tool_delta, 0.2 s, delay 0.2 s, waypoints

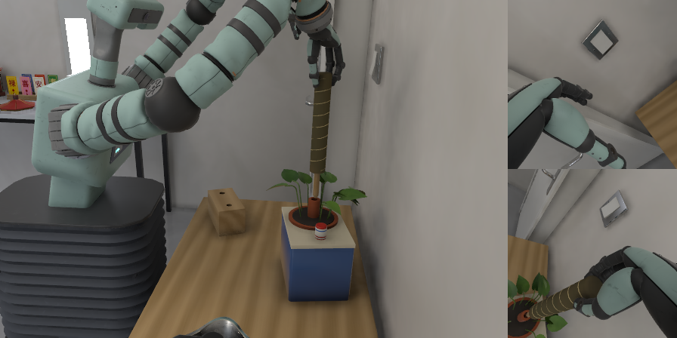R 133 140 846, 0 100 1, 71 -1 70, 25, tips 13 21 104, 18 59 105, 3 59 105. L 62 81 1182, 0 100 0, -100 0 3, 81, tips 13 10 103, 18 -89 104, 3 -90 105. Base. Camera 569, 0 36 93, 100 -1 0

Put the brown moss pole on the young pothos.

R500500505501500501486t501514496i499492498m500494498 L499500500500500500500 B500499500
